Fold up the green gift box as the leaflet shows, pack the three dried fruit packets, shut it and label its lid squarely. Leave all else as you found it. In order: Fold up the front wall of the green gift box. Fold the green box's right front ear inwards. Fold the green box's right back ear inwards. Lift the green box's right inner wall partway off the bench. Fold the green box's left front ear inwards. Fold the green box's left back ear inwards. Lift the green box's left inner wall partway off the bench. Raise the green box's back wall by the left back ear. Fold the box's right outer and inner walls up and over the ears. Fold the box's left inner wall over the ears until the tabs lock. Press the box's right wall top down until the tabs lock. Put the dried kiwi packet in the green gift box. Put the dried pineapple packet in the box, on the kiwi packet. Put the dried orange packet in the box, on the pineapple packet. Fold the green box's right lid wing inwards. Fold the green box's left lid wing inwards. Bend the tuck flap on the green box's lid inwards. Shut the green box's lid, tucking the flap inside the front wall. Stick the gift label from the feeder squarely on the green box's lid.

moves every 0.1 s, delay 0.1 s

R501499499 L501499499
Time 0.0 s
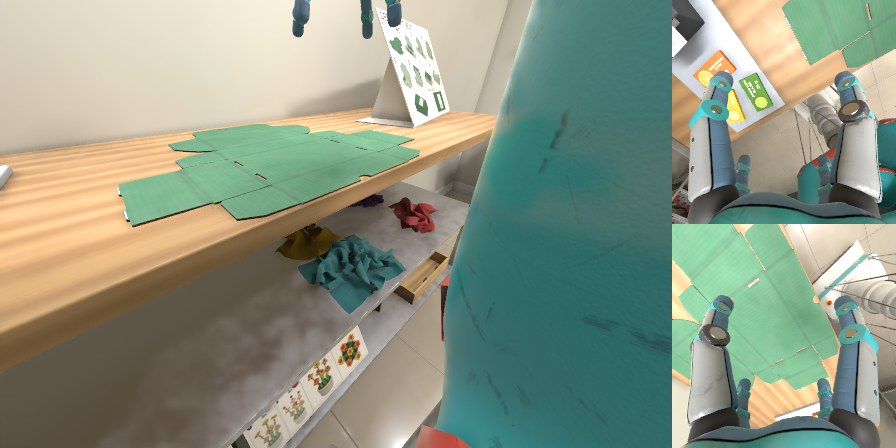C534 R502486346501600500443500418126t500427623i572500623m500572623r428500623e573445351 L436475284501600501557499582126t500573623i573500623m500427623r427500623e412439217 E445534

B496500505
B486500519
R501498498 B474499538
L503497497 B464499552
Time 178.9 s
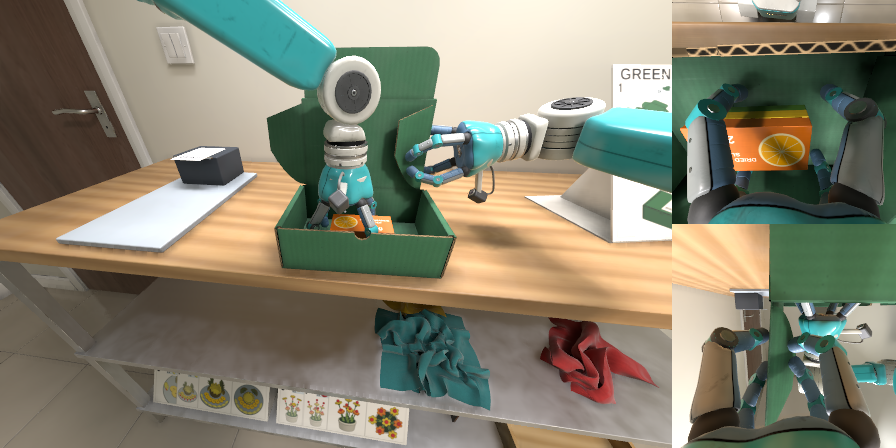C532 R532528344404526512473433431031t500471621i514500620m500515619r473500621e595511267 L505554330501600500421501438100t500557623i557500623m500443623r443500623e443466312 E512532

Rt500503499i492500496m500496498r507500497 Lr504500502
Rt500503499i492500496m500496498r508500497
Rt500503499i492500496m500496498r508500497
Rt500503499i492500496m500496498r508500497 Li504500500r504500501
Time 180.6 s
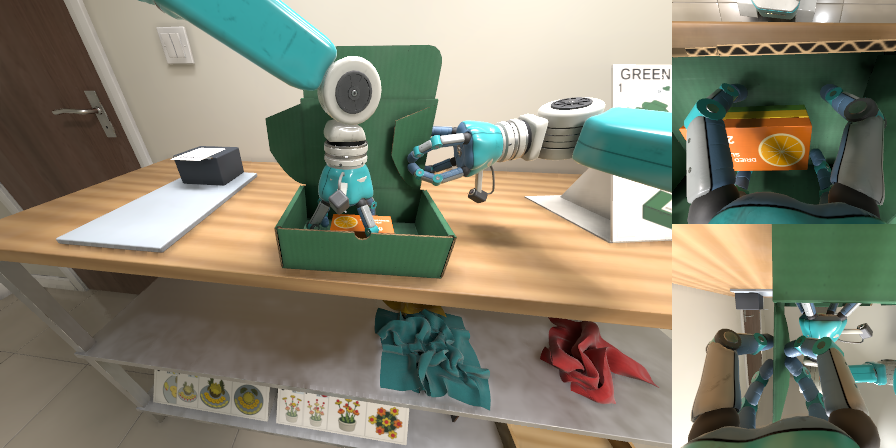C532 R533528345404526512473433431018t500479619i510500618m500511616r479500619e594511267 L505554330501600500421500438100t500557623i557500623m500443623r444500623e443466312 E512532

R504495496 Lr503500501
R508492493
R514493493t500502499
R519497494t500503498
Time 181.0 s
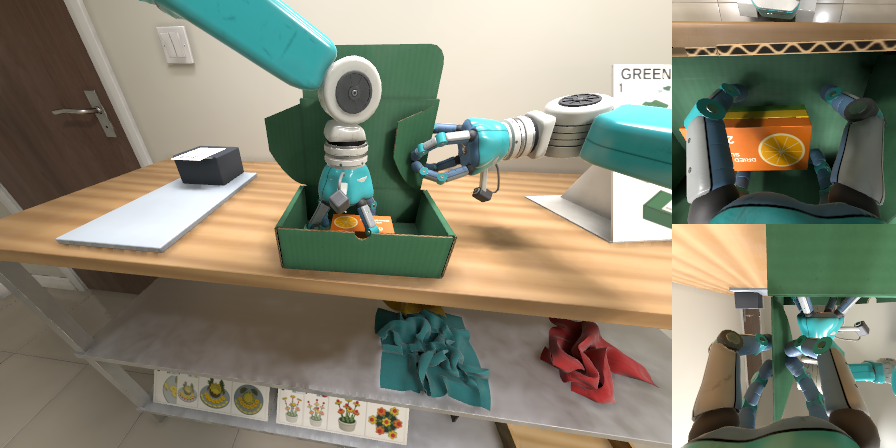C532 R535526343404526512473433431020t500478620i510500618m500512617r477500619e598512265 L505554330501600500421500438100t500557623i557500623m500443623r444500623e443466312 E512532

R522499495t500504498r501500500e514498494
R524500496t500504498m500498499r502500500e513497494
R526499497t500501500i501500501m500501500e511497495
R523499497500500500500t500495503i512500504m500510504r498500502e509497496
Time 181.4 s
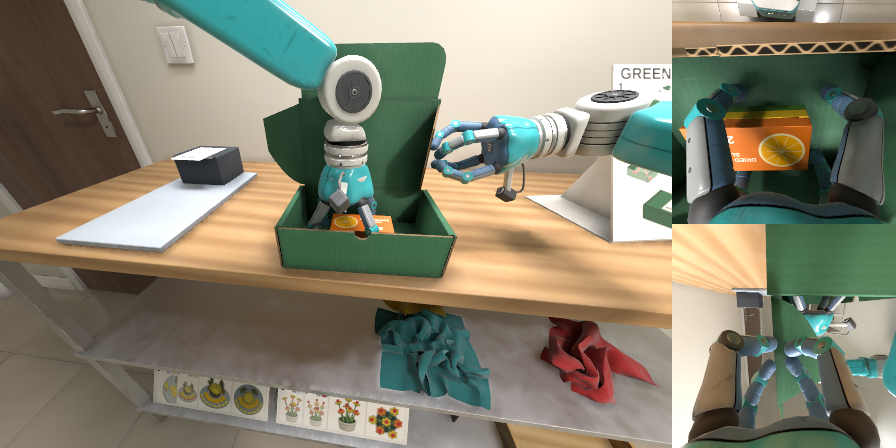C532 R545526341404526512473433431016t500482618i510500618m500511616r479500619e603511262 L505554330501600500421500438100t500557623i557500623m500443623r443500623e443466312 E512532

R514499499t500493504i515500504m500514505r495500503 Li502500501r502500501
R504499500t500493504i514500504m500513505r494500503
Rt500495502i509500502m500509503r495500502
Rt500497501i505500501m500506502
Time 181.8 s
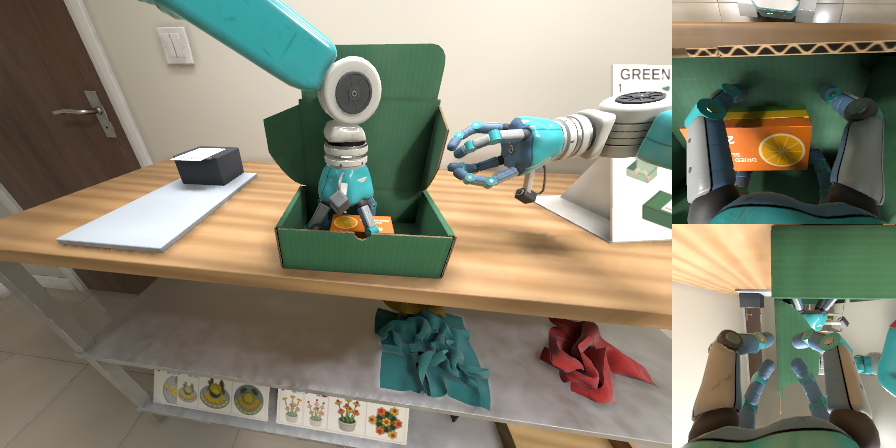C532 R550525340404526512473433431036t500474622i524500622m500524622r474500622e605510262 L505554330501600500421501438100t500557623i557500623m500443623r443500623e443466312 E512532

Rt500498501i503500501r498500501
R503498496499501498500t500493501i508500501m500508501r493500501 L499502497t500494500i495500500m500506500r507500500
R511494482494504491500t500485500i515500500m500515500r485500500 L499485497t500488500i489500500m500512500r512500500
R517489468490507485500t500478500i522500500m500522500r478500500 L500467496i489500500m500512500r512500500
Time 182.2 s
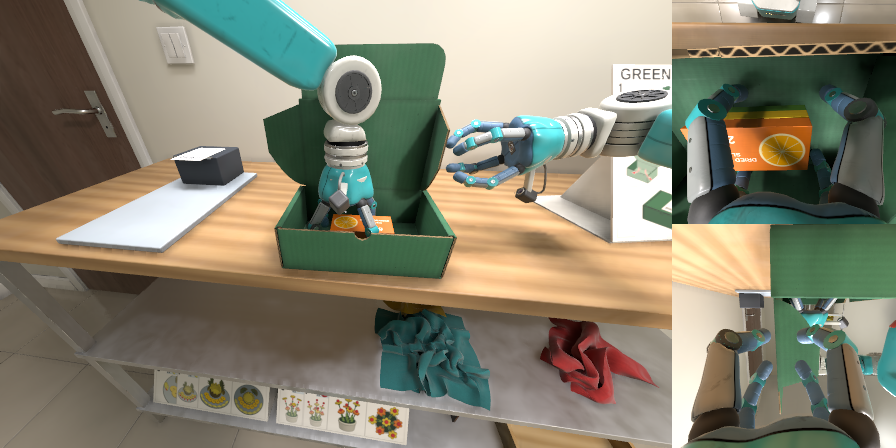C532 R551525339405529513470432433049t500469623i531500623m500531623r469500623e610510258 L505554329500600499421500438093t500553623i555500623m500446623r446500623e443464312 E512532

R514487461486510481500t500478500i523500500m500523500r477500500 L498454493504500500500t500493500i488500500m500512500r512500500e491464497
R506490461482514479500 L493452489508500499500t500496500i495500500m500499500r505500500e487458495
R496492466480519479500 L485455488512502497500t500497500i495500500r505500500e478455492
R487494470479523479500 L477460487515506495500t500496500i495500500r504500500
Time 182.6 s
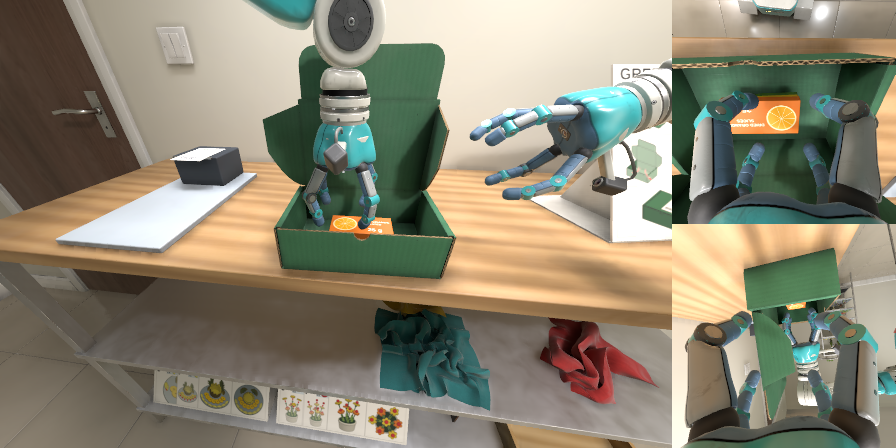C532 R556522324422559519439433457096t500445623i554500624m500554623r445500623e627499247 L503535326501600508421506439074t500543623i543500623m500455623r458500623e436447310 E512532

R484494471481525480500 L466469491512514493500t500499500i499500500m500502500r501500500
R484495472483527481500 L456481497506522490500t500495499i492500499m500511499r508500499
R481497476485529482500 L451489502503528488500t500498500i498500500m500505500r501500500
R477498482488530483500 L449492505503530488500m500505500
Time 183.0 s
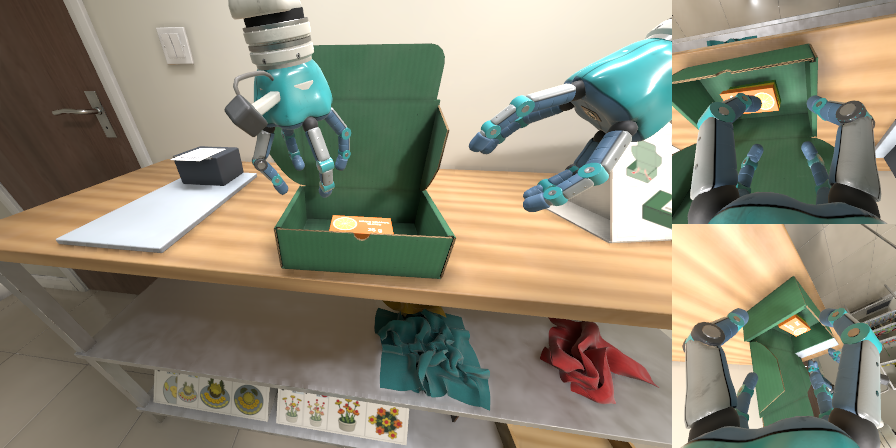C532 R550521312453585525413450503099t500444623i556500623m500556623r444500623e627485252 L487524324519596520411525463067t500539623i538500623m500458623r463500623e408440304 E512532

R474499488490531485500 L451494505504529488500
R469500496492531488500 L455494505505526488500i501500500r499500500
R464501502493529491500 L459494506507524488500
R461504508494528492500 L464496511509522487500e457524469
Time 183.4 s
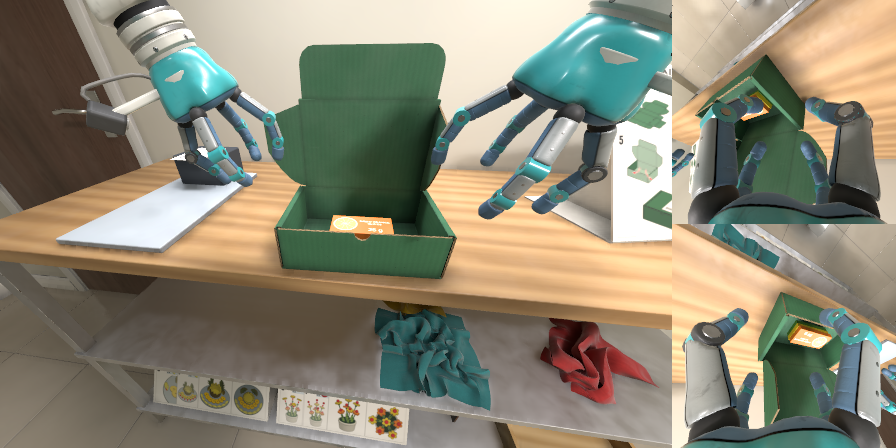C532 R538521309484595527417472549099t500444623i556500623m500556623r444500623e611481269 L467521327544589514410544503065t500539623i538500623m500461623r461500623e380447290 E512532

R460506513496528492500 L470499517510519485500e466531475
R465510521496522494500 L480502525510514482500e478534485
R474518531495511497500 L492504535510509478500e490538497
R484528533490503500500 L503507542510505476500e499546507
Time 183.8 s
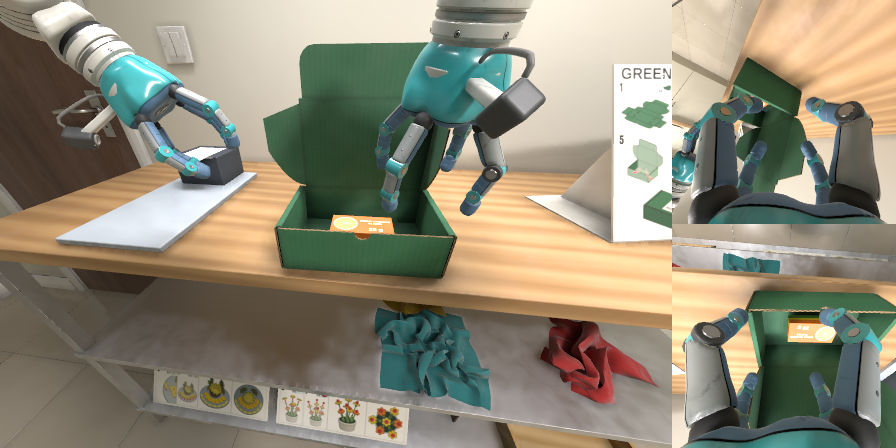C532 R523525316502597522437484576099t500444623i556500623m500556623r444500623e588481281 L457521336568572512428562531065t500539623i538500623m500461623r461500623e370461284 E512532

R491536528484501502500 L509508546509502476500e508555513
R495541521484500503500 L512509547507500476500e516569513
R498543512491500502500 L514510547507500475500e528580512
R500539506497500501500 L511509540506499477500e534569510
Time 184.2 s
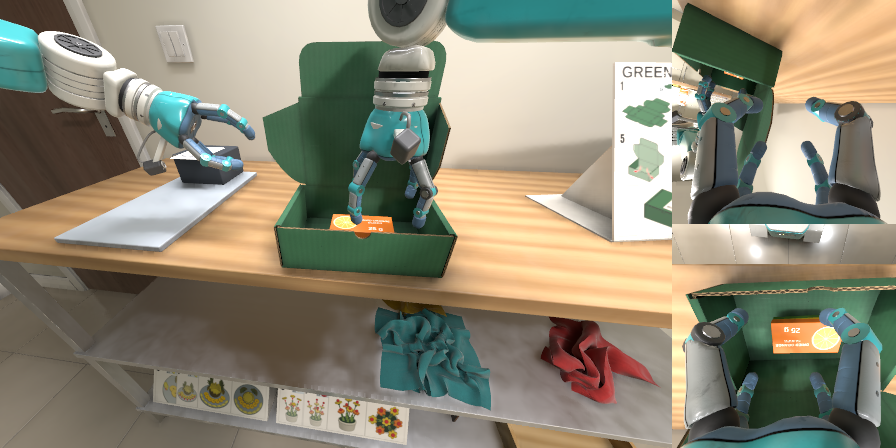C532 R519542327500600501439500579099t500444623i556500623m500556623r444500623e575488281 L462524357590541516456580541065t500539623i539500623m500461623r461500623e377490289 E512532

R501530502 L505505521504499487500e521536504
R500521500 Le506510501
R500515499
R500510499
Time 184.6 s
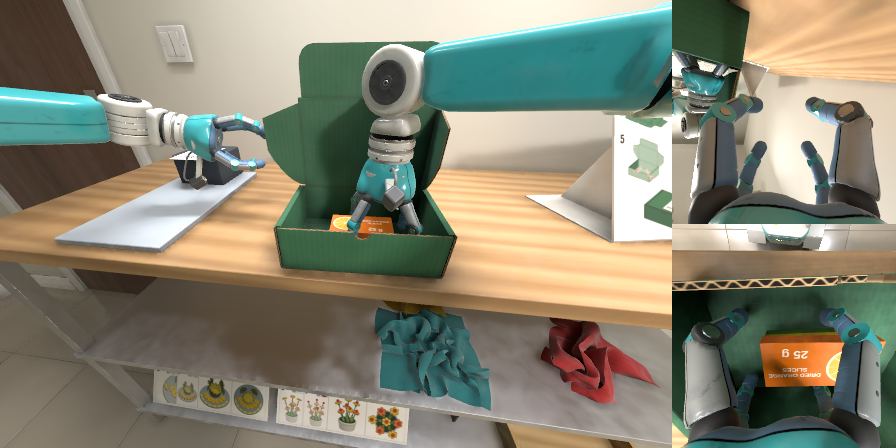C532 R519554328500600499439500579099t500444623i556500623m500556623r444500623e573493280 L464525365595525518470584544065t500539623i538500623m500461623r461500623e383499290 E512532

R500508499
hold
Ri501500500
Rm500501500r500500501
hold
L500499501
L500499502
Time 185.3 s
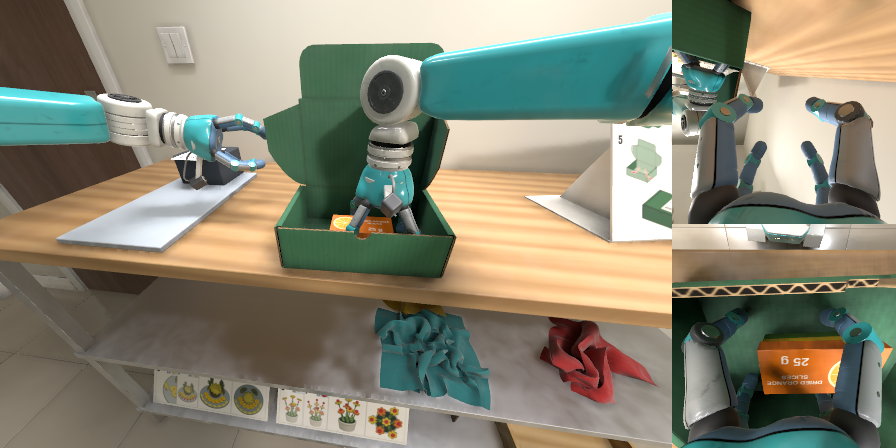C532 R519555328500600500439500579100t500443623i556500623m500556623r443500623e573493281 L464525365595525518469584545065t500539623i538500623m500461623r461500623e383499291 E512532

Ri501500501
hold
Rr500500501
hold
L501499501499500500500
Ri502500501 L514500500497501499500e509506504
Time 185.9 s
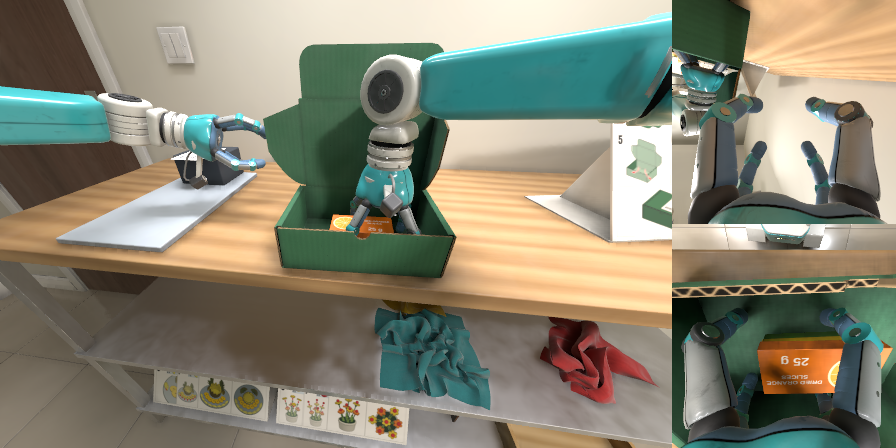C532 R519555328500600500439500579100t500443623i556500623m500557623r443500623e573493281 L464525366595525518469584544065t500539623i538500623m500461623r461500623e383499291 E512532

L531501499495502498500e519513508
L533501498495503499500e520514507
Rt500500499 L523501496497503500500
L512499490500506500500
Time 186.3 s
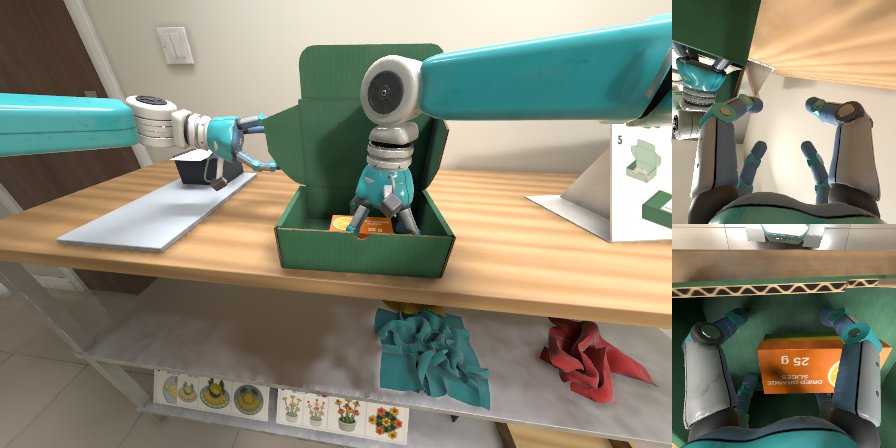C532 R519555328500600500439500579100t500443623i556500623m500557623r443500623e573493281 L476526364596525513472587540065t500539623i538500623m500461623r461500623e390504294 E512532

L506498482502509500500
Rt500500501 L504497478506511500500
Rt500500501 L505496477509512501500
Ri503500500 L506496477512511501500i503500500
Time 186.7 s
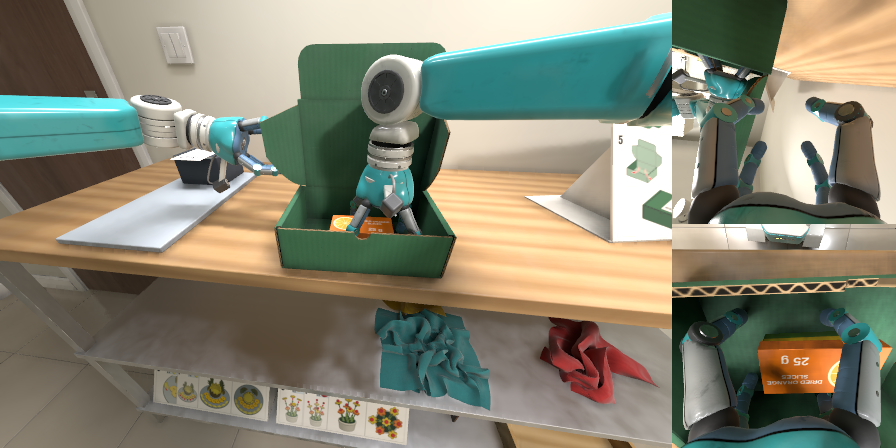C532 R519555328500600500438500579100t500443623i556500623m500557623r443500623e573493280 L478525355597525500478583551065t500539623i536500623m500461623r461500623e390505293 E512532

L507495478514511500500
L510495480516510500500i506500501
L516495483517509499500i506500501e501501500
L522497486513506499500i505500501m500494501
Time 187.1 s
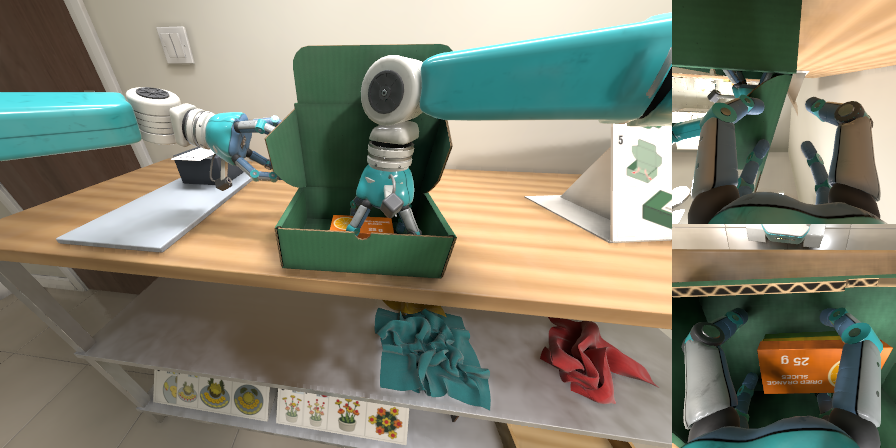C532 R519555328500600500438500579100t500443623i556500623m500557623r443500623e573493280 L482523347596526493487568572056t500539623i539500623m500470621r461500623e389506292 E512532

L524499490508503500500i501500500m500489503
L520500494504501500500i499500500m500486504
L509499499i498500500m500490502
hold
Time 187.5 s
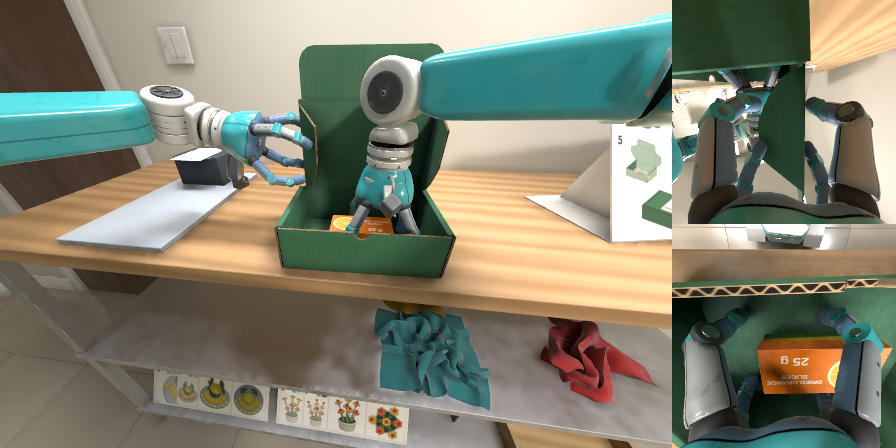C532 R519555328500600500439500579100t500443623i557500623m500557623r443500623e573493281 L489523344596526492490563577066t500539623i540500623m500459624r460500623e391507293 E512532

Lr501500500
Lt500497500i497500500m500499500
Rt500500499 L502500502t500495500i495500500m500504500r500500501
L505502503t500495500i495500500r500500501
L507503502t500495500i494500500m500505500r500500499
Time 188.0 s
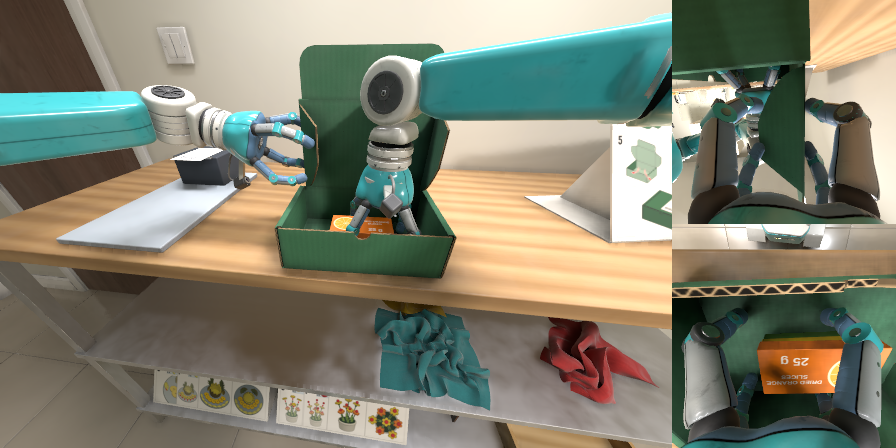C532 R519555328500600500439500579100t500443623i557500623m500557623r443500623e573493281 L489523344596526492490563577065t500536623i536500624m500457624r460500624e392507293 E512532

L507502502t500501500i494500500m500505500
Rt500500501 L507502502t500501500i494500500m500505500
L507502502i494500500m500506500
L507502503i494500500m500506500r500500501
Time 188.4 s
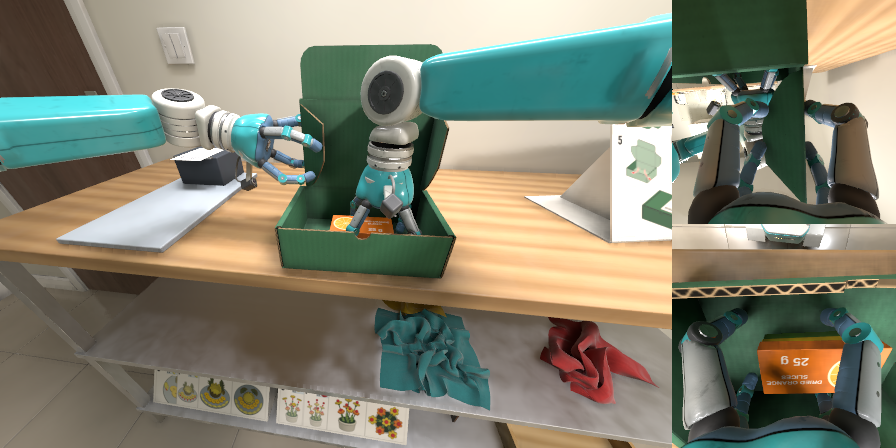C532 R519555328500600500439500579101t500443623i557500623m500557623r443500623e573494281 L492524345596526492490563577060t500535623i529500624m500461624r460500622e394508294 E512532

L506502503i494500500m500501499r500500501
L505502502i497500500
L503502502t500493498i491500496m500510497r509500498
L501502502i493500497
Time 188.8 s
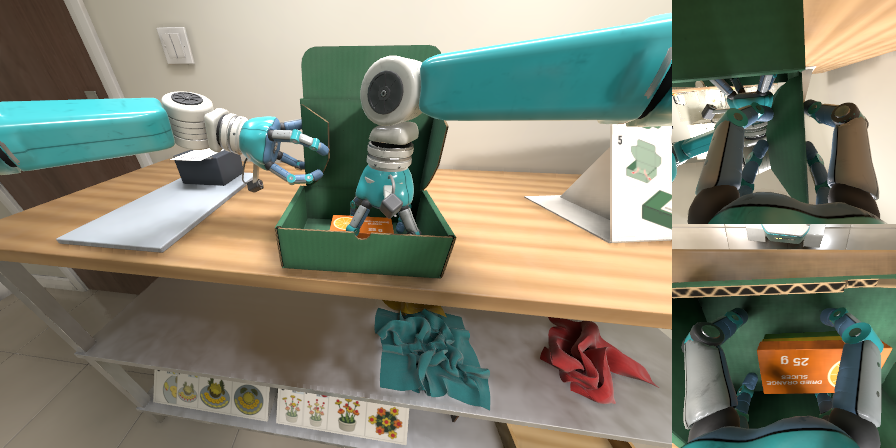C532 R519555328500600500439500579100t500443623i557500623m500557623r443500623e573493281 L494525346596526492490563577057t500535623i524500623m500464623r461500623e396509295 E512532

L501501503t500494498i493500497m500510498r508500498
L501501503t500495499i492500498m500507499r508500499
L501502503t500495500i492500498m500506499r508500499
Lt500495500i491500497m500507499r509500499
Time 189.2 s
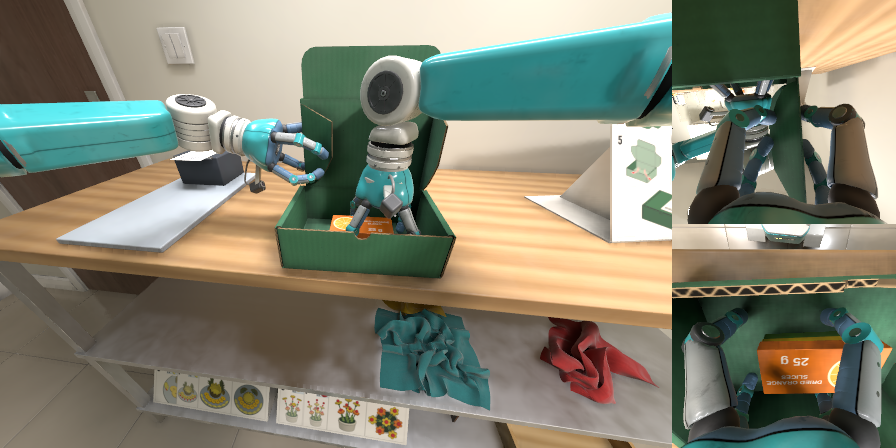C532 R519555328500600500439500579100t500443623i557500623m500557623r443500623e573493281 L495526347596526492490563577038t500527621i519500621m500475621r468500622e397509295 E512532

L500501502t500494499i489500496m500507498r510500498
L500501502t500493498i487500495m500508498r511500497
Lt500493498i486500494m500508498r511500497
Rr500500501 Lt500492498i484500493m500508498r511500497
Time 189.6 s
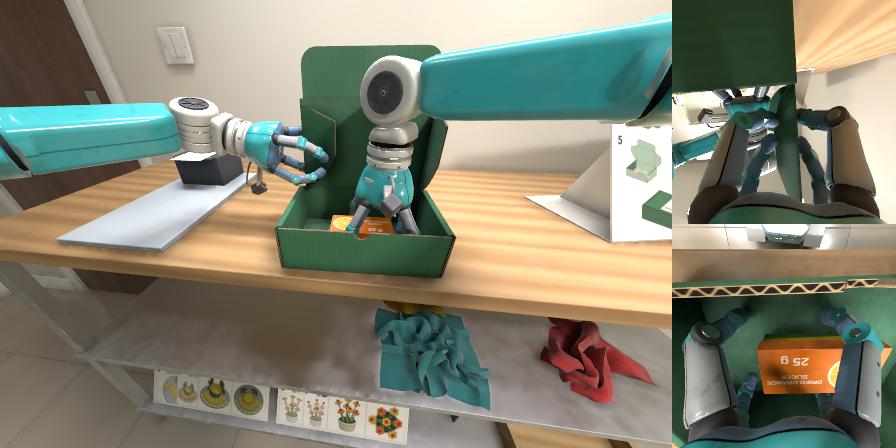C532 R519555328500600500439500579100t500443623i557500623m500557623r443500623e573493281 L495527347596526492490563577026t500522621i515500621m500482619r474500621e398509295 E512532

Lt500492497i483500491m500508497r511500496
R501508499 Lt500491497i481500489m500509496r512500496
Lt500491497i480500488m500508496r511500496
Rt500501499 Lt500492497i480500487m500509496r510500496
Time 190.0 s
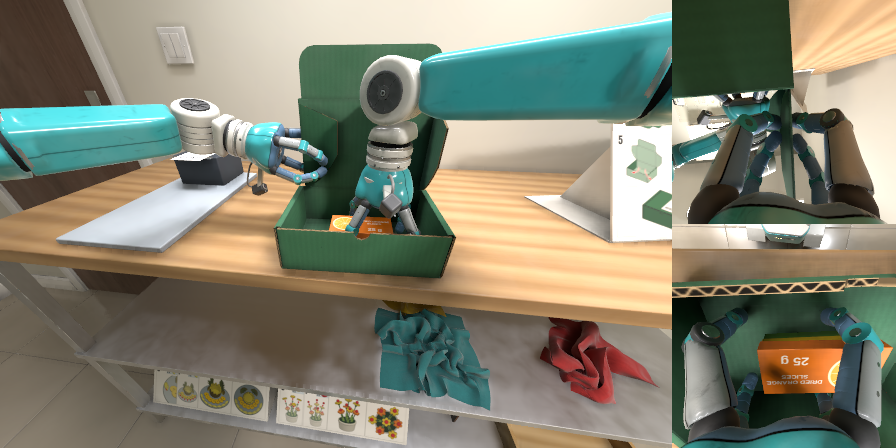C532 R519555328500600500438500579101t500443623i557500623m500557623r444500623e573493280 L495528347596526492489563577013t500516619i511500621m500489617r482500619e398509295 E512532

Rr499500501 L499497501t500490496r511500496
Lt500491496i483500490r510500496
Ri501500501 Lt500496498i493500496m500503498r504500498
Rt500499501 Lt500501500i501500500m500499500r499500500
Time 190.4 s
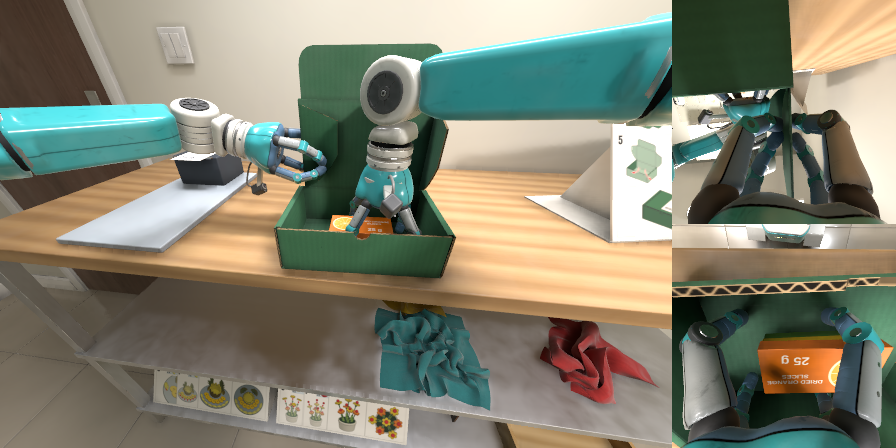C532 R519555328500600501438500579100t500444622i558500623m500557623r444500623e573493280 L495527347596526492490563577010t500516621i508500621m500491617r483500620e398509295 E512532

Lt500502500i502500500m500498500r498500500
Rr498500501 Lt500503500i503500500m500496500r497500500
Ri500500501 Lt500504500i503500499m500496500r496500500
Lt500508501i515500500m500488503r490500501
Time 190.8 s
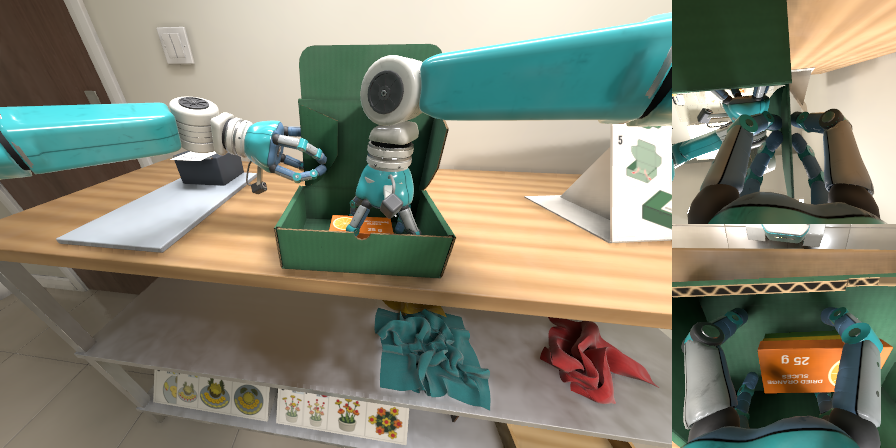C532 R519555328500600501438500579101t500443623i558500623m500557623r444500623e573493281 L495527347596526492490563577015t500518621i512500621m500489617r481500620e398509295 E512532

Lt500508502i519500501m500484505r488500502
Rr498500500 Li519500501m500482505r488500502
Lt500503501i508500502m500484504r495500502
Li501500501m500488502r502500501
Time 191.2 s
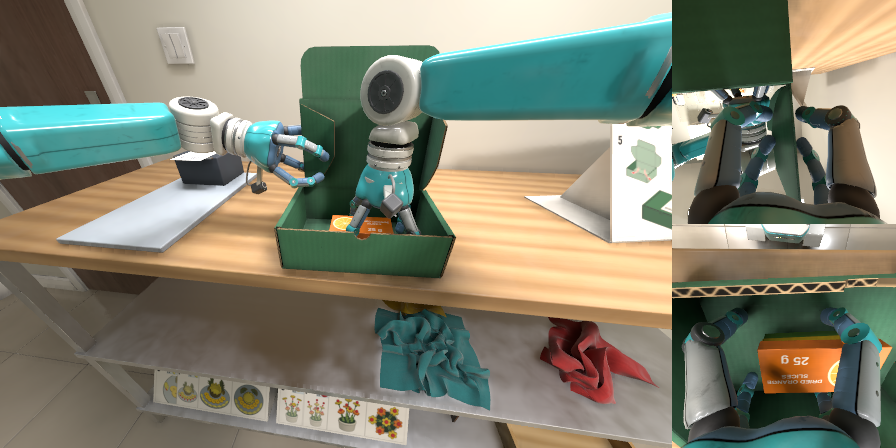C532 R519555328500600501438500579101t500443623i557500624m500557623r444500624e573493281 L495527347596526492490563577042t500527623i530500622m500472622r468500622e398509295 E512532

Ri500500499r498500500 L497497498m500493502
Ri500500499 L493493496t500501500i498500500m500497501
L487493496m500501500
Ri500500501 L483496497m500504500
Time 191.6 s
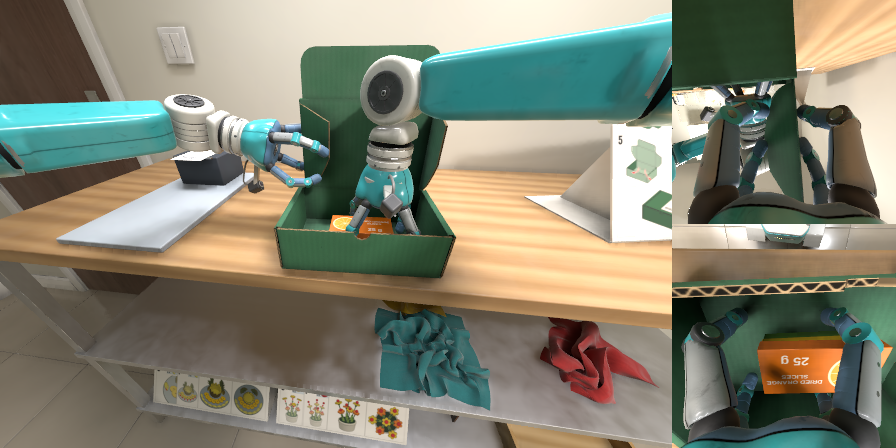C532 R519555328501600500438500579101t500443623i557500623m500557623r443500623e573493281 L493525346596526492490563577053t500528623i529500623m500461625r469500623e395508294 E512532

L478498500m500503498r503500499e486496494
Rt500501500i499500501 L473498502t500495498i493500498m500514496r513500496e486495494
L471498503t500488496i485500495m500526493r523500493e486496493
Ri496500501 L470498504t500481493i475500489m500541487r535500486
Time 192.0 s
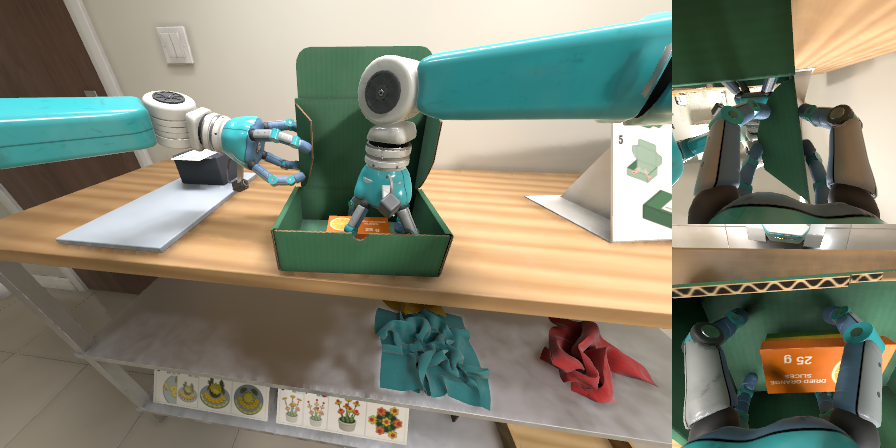C532 R518555328500600500438500578099t500445623i560500623m500557623r443500623e572493280 L485525346596526492490563577061t500527622i526500622m500451625r463500625e389507291 E512532

Rt500497500i495500501 L477498504t500480490i470500483m500551479r542500478
Rm500499500 L487498503t500481490i471500484
Rt500497500r497500500 Lt500483491i476500487m500551480r540500479
Ri496500500 Li484500493m500550481r539500480
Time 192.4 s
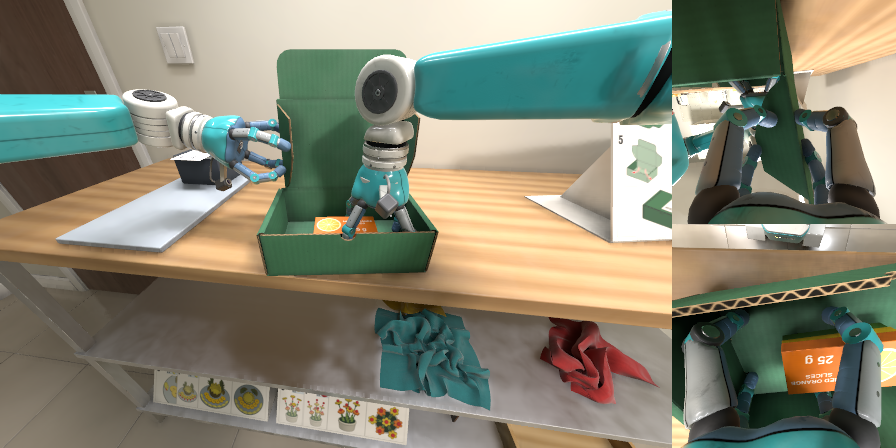C532 R517555328500600501437500578100t500444623i559500623m500557623r444500624e571493281 L479525346596527492489563577058t500522621i516500616m500450625r465500625e387506290 E512532

Rt500498500 Lt500484492i488500496m500547484r539500481
Rt500498500i495500500 Lt500490495i495500500m500542488r532500486
Rr496500500 Lt500505500i512500506m500527494r514500495
Ri495500501 Lt500518502i527500509m500511498r496500499
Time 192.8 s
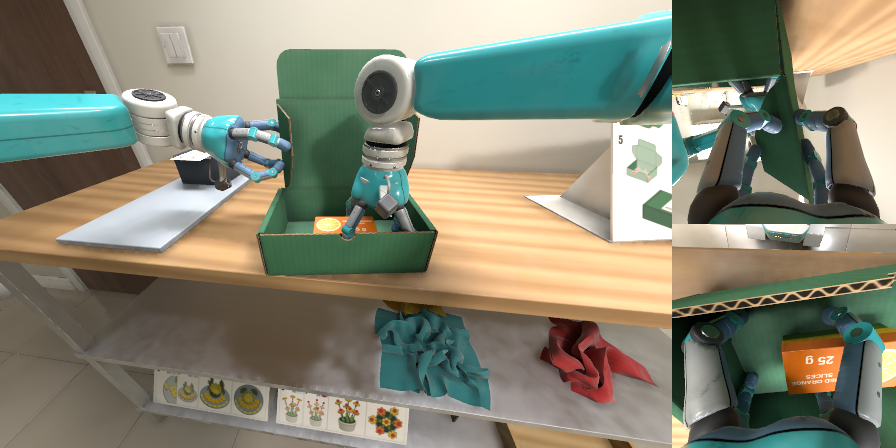C532 R517555328500600501437500578100t500444623i558500623m500557623r444500624e571493281 L479525346596528492488563577059t500522621i513500615m500450625r465500625e387506290 E512532

Lt500520502i531500509m500508498r493500499
Rt500497500r495500499 Li523500503m500510497r493500498
Rt500498500i495500501 Li510500500m500512498r496500498
Lm500514498
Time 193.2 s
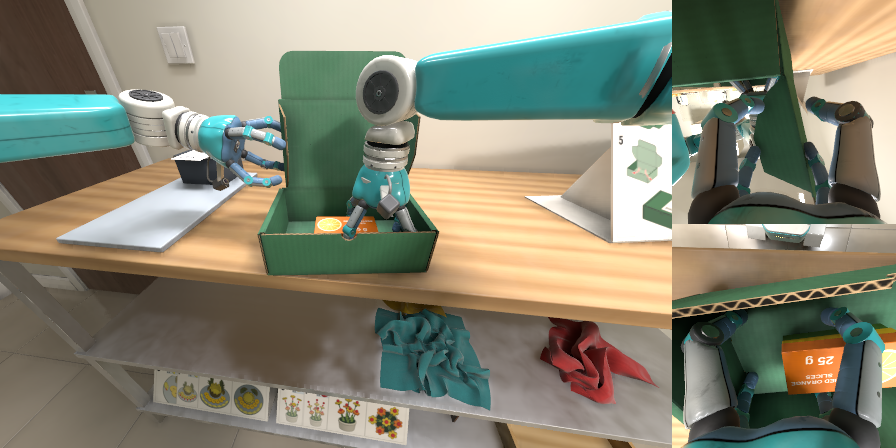C532 R518555328500600501437500578101t500443623i557500623m500557623r444500624e572493281 L478525346596527492489563577079t500541623i540500623m500448624r457500624e387506290 E512532

Lm500515498
L494499501m500517498
Rt500501500 L488498499m500518498r502500500
L482496498m500520498r504500500
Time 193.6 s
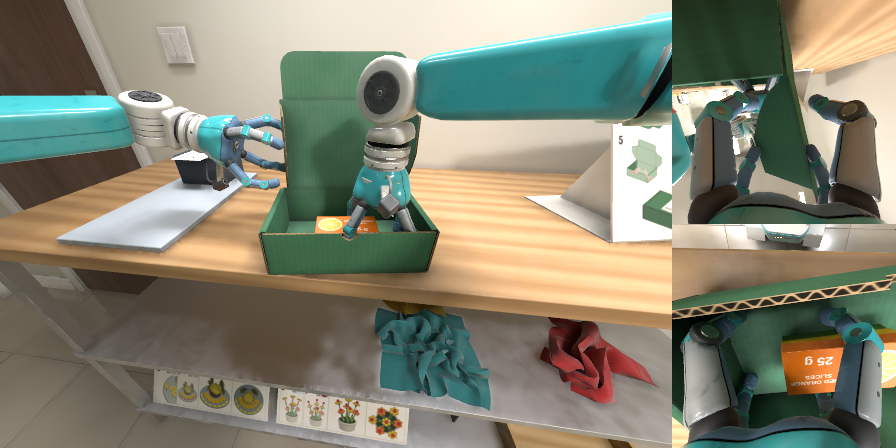C532 R518555328500600501437500578102t500442623i557500623m500557623r443500623e572493281 L476525346596526492490563577080t500543623i543500623m500449623r452500623e386506289 E512532

L478495498m500521498r507500500
Ri496500502 L483495499m500520497r509500500
Rt500501500 L493498499m500506499r504500500
Lm500493502r501500500
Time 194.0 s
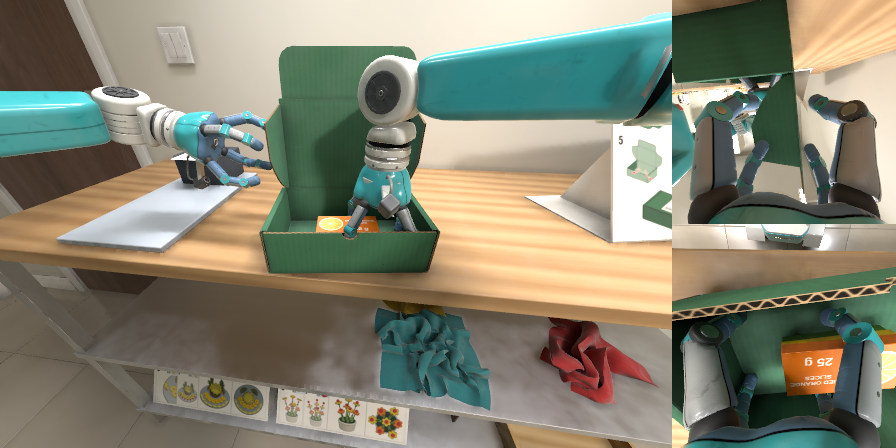C532 R518555328500600500438500578101t500442623i556500623m500557623r443500623e573493281 L469523345596526492490562577061t500543623i543500623m500469621r458500623e382505286 E512532

Rt500501500 Lm500489502
Lm500491502r499500500
Ri497500501r497500500
hold
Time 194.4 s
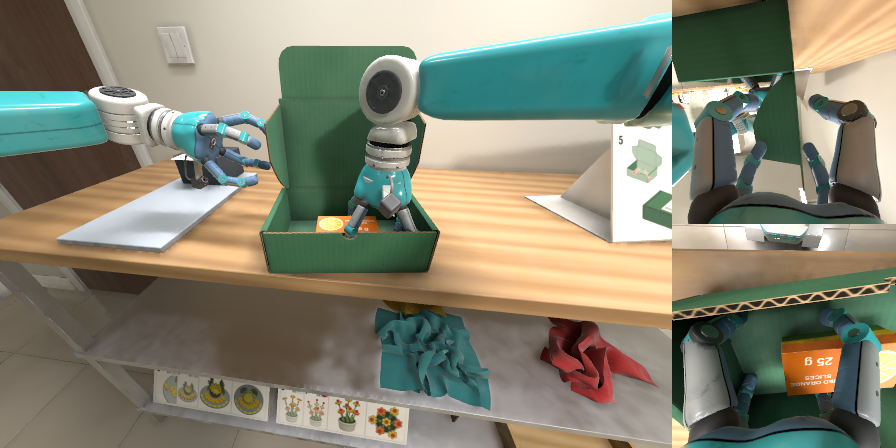C532 R518555328499600500438499578101t500443623i556500623m500557623r443500623e573493280 L469523345596526492490562577071t500543623i543500623m500458623r458500623e382505286 E512532

L501500500m500499500
Ri498500501
Rr498500500
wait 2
Ri498500500 L508497498495495500500t500499500i499500500m500501500r501500500
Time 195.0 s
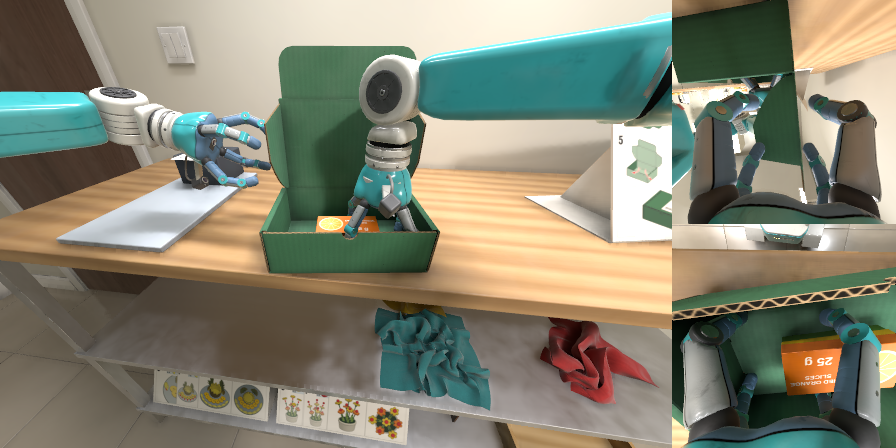C532 R518555328499600500438499578100t500443623i556500623m500557623r443500623e573493281 L469524345596526492490563577072t500543623i543500623m500457623r457500623e382505286 E512532

Ri499500500 L515495496491490500500t500493499i490500499m500510498r510500499e493495497
L518495496t500497500i497500500m500503500r503500500
L518496498499497500500t500493499i490500499m500510499r510500499
L520498498501499500500t500500501i501500501m500498501r499500501
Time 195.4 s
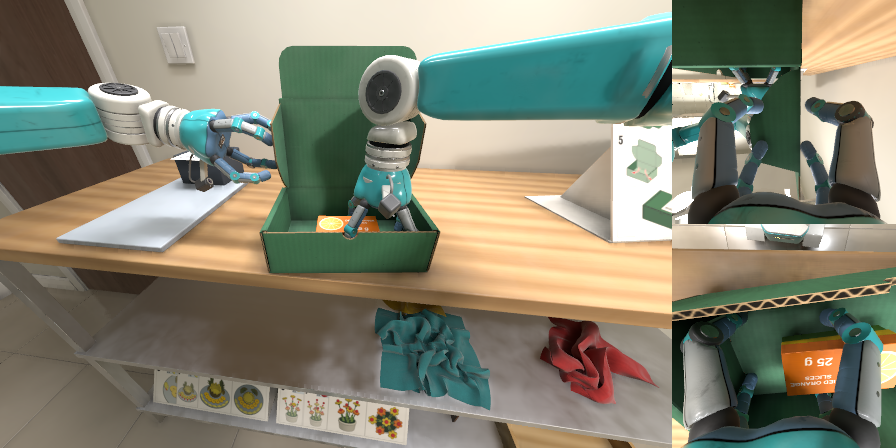C532 R518555328500600500438500578100t500443623i556500623m500557623r443500623e573493281 L475522344597525499483568571062t500539623i538500623m500463623r463500622e380504286 E512532

Rr498500501 L518499498502500501500r498500501
Ri499500501 L512499499m500495501r496500501
Lt500501500i502500500m500496501
Rr499500500 Lm500497500
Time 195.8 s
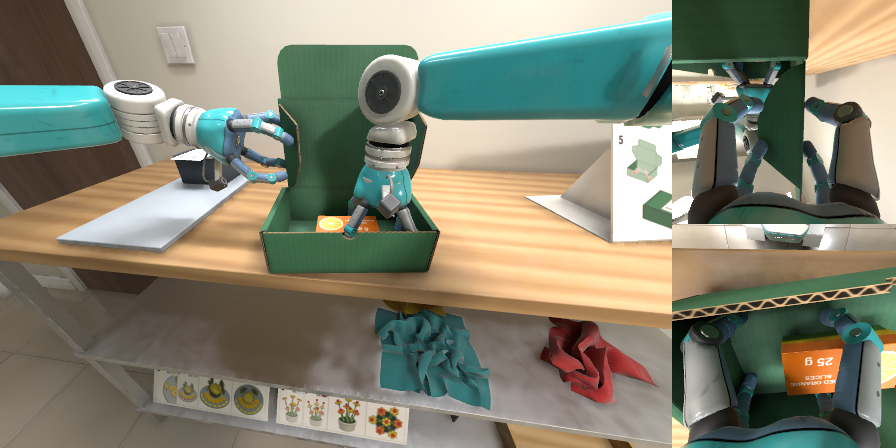C532 R518555328500600501438499578100t500443623i557500623m500557623r443500623e573493281 L481522343597526500482567572064t500539624i538500623m500461623r461500623e383505288 E512532

Ri499500501r498500500
L501499501t500495500i495500500m500504500r505500500
L503500502t500494500m500505500
L506501502t500494500i495500500r502500500
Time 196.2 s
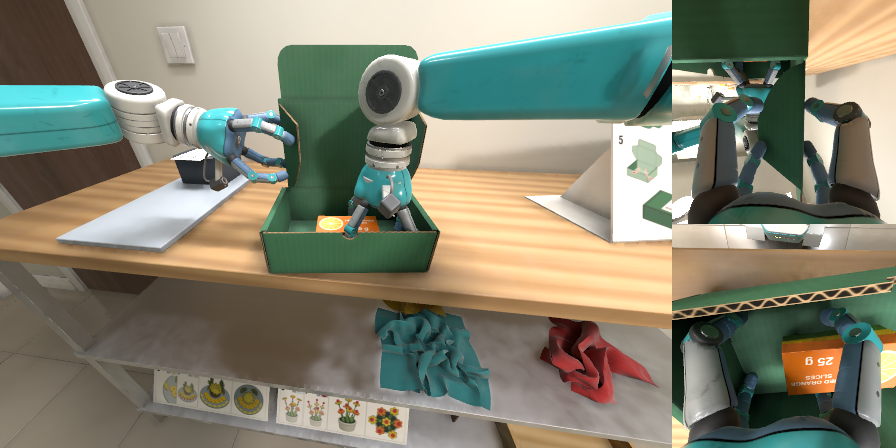C532 R518555328500600501438499578100t500443623i557500623m500557623r443500623e573493281 L481522343597526500482567572060t500535624i536500623m500462623r463500623e383505288 E512532

L507500502t500494500i494500500m500505500r499500500
L507499502t500500499i494500500m500506500
L507499502i494500500
L507499502i494500500m500506500
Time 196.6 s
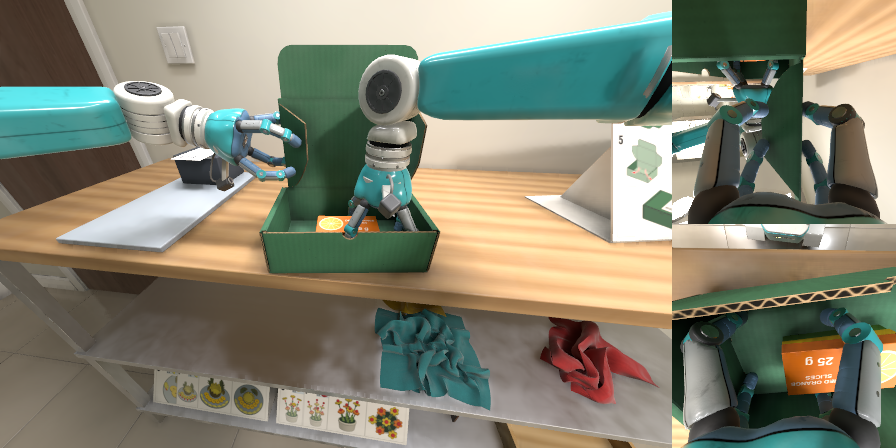C532 R518555328500600501438499578100t500443623i557500623m500557623r443500623e573493281 L484522344597526500482567572052t500533623i529500623m500467623r463500623e385505289 E512532

L507500503i494500500m500506500
L507500503i494500500m500506500
Li494500500m500506500
L502499502i494500500m500501500
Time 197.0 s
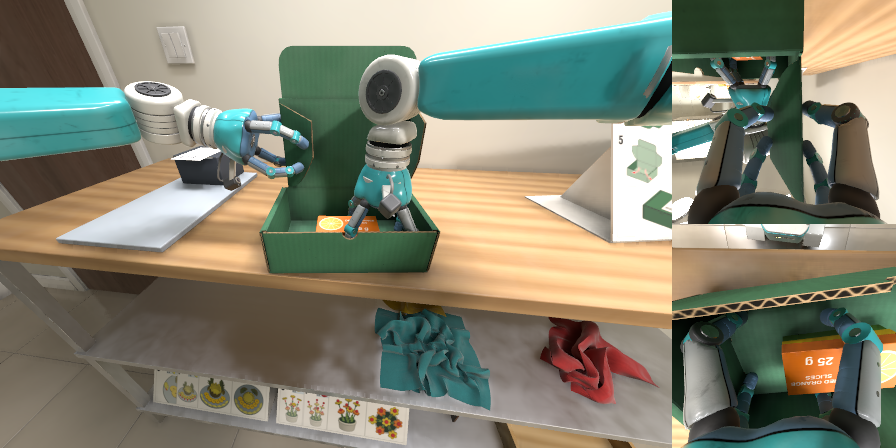C532 R518555328500600501438499578100t500443623i557500623m500557623r443500623e573493281 L486522345597526500482567572048t500534623i523500624m500473624r463500623e387506291 E512532

Lt500501501i494500500
L502499502i498500499m500502499r501500499
L502499503t500494499i490500496m500511497r510500498
Li491500495m500511496
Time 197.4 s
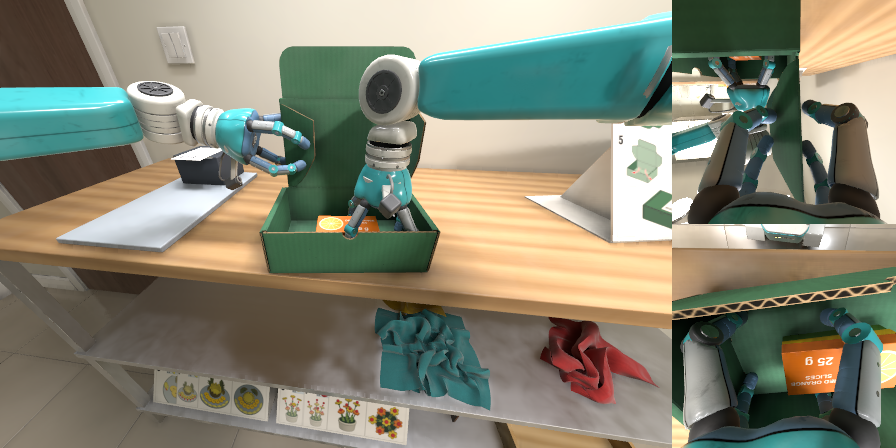C532 R518555328500600501438499578100t500443623i557500623m500557623r443500623e573493281 L487522346596526499482567572044t500533623i519500623m500476623r465500623e388506291 E512532

L501499502i492500496m500508497
L501499502t500498499i494500497m500504498r505500499
L501499502t500498499i494500497m500503499r505500498
Rr498500499 Lt500497499i493500497m500504499r506500498
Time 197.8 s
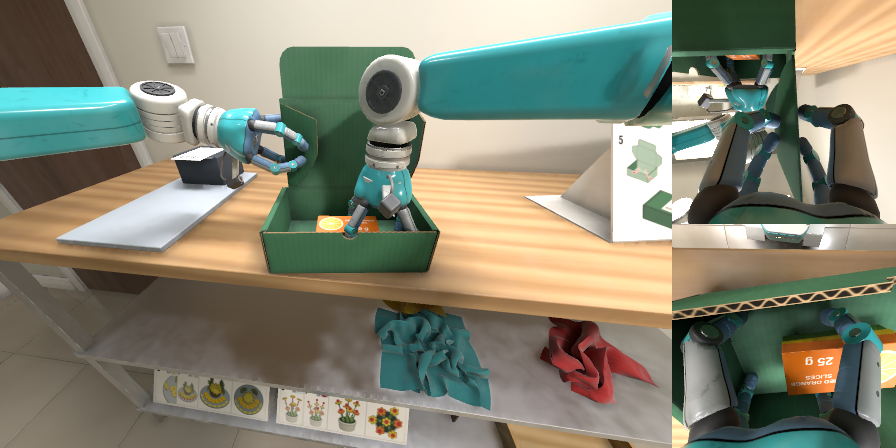C532 R518555328500600501438499578100t500443623i557500623m500557623r443500623e573493281 L487522346596526500482567572030t500528621i514500621m500484620r472500622e388506291 E512532

Lt500497499i493500496m500504498r506500498
Lt500497499i493500496m500504498r506500498
Lt500497499i493500496m500504498r507500498
Rr498500500 Lt500493499i489500496m500508498r511500497
